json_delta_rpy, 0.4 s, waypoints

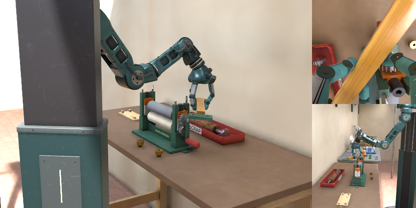R 374 -407 195, 0 -1 -100, 3 100 -1, 50, tips 0 -22 157, 34 20 152, -34 19 152. Base. Camera -1183 -336 574, 97 7 -24, 7 -100 1

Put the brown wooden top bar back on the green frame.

{"arm": {"position": {"x": 59.1, "y": 51.8, "z": 62.9}, "rotation": {"roll": 0.4, "pitch": -0.4, "yaw": 21.4}, "grip": 0.24, "thumb": {"thumb_x": 0.0, "thumb_y": 35.8, "thumb_z": -17.9}, "index": {"index_x": -15.2, "index_y": -8.5, "index_z": -5.0}, "middle": {"middle_x": 14.2, "middle_y": -8.5, "middle_z": -4.7}}, "base": {"forward": 0.2, "left": 0.0, "turn_left": 0.0}}
